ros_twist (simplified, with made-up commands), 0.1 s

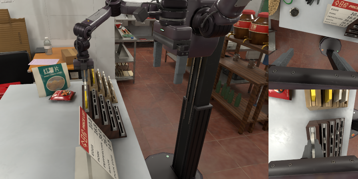R 559 -215 246, 0 0 -100, -99 11 0, 7. L 406 454 546, 0 0 -100, 0 -100 0, 110. Base. Camera 664 895 743, -31 -83 -46, -94 34 3

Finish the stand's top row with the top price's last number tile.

right_twist: {linear: {x: 0.002, y: 0.001, z: -0.014}, angular: {x: 0.00, y: 0.00, z: 0.00}}
right_gripper: {position: 0.000}
left_twist: {linear: {x: 0.000, y: 0.000, z: 0.000}, angular: {x: 0.00, y: 0.00, z: 0.00}}
left_gripper: {position: 0.110}
cmd_vel: {linear: {x: 0.000, y: 0.000}, angular: {z: 0.00}}
